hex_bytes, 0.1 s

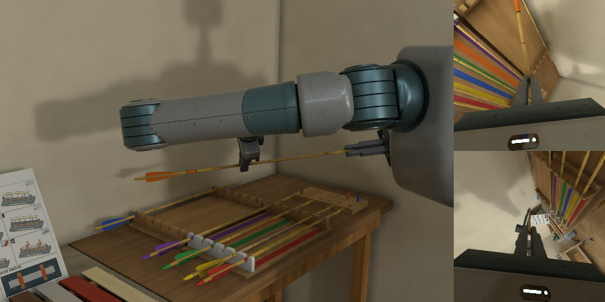R 383 333 1418, -98 10 -15, 17 76 -63, 9. L 52 370 1372, -4 73 68, -18 -67 72, 7. Base. Camera 581, 0 23 97, 100 0 0

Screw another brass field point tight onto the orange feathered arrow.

8008008008017FEAB6FF07FE8047FC79D7F8814FF0800800800
